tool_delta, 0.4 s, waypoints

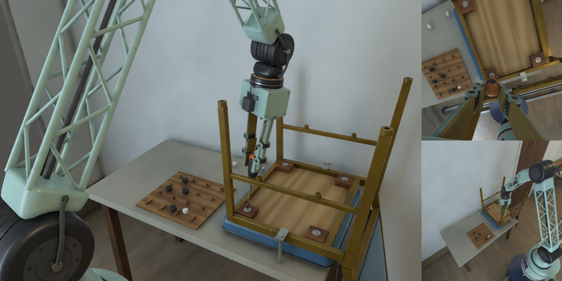R 99 522 900, -15 99 -3, 49 5 -87, 31. Base. Camera 803, -2 44 90, 100 6 0

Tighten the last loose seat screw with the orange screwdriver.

R501497504500500531469 B500500500
